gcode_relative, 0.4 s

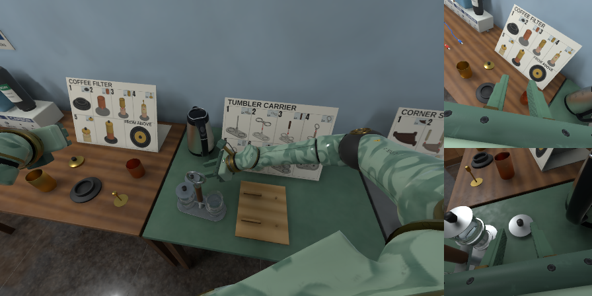R 518 -127 865, 46 68 -57, 83 -56 0, 40. L 557 219 1148, 84 3 -54, 4 -100 0, 31. Base. Camera 110 -30 1465, 61 -25 -75, -38 -92 0

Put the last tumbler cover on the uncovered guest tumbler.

T1 G91 G1 X3.5 Y4.0 Z-5.7
